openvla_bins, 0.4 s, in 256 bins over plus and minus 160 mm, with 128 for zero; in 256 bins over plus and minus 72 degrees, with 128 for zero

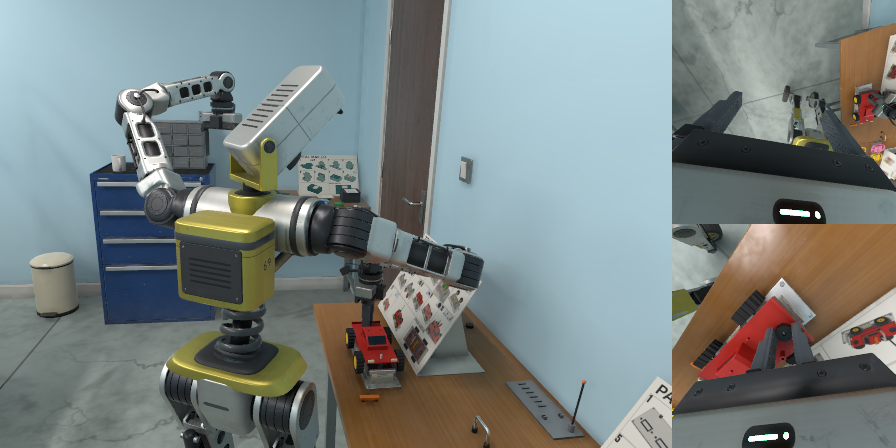R 90 276 1375, -4 96 27, 38 -24 89, 22. L -344 -216 1468, -4 96 27, 94 12 -31, 110. Base. Camera 721, 4 -96 -27

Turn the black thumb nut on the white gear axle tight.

128 128 128 128 117 125 86 128 128 128 128 128 128 255 128 128 128
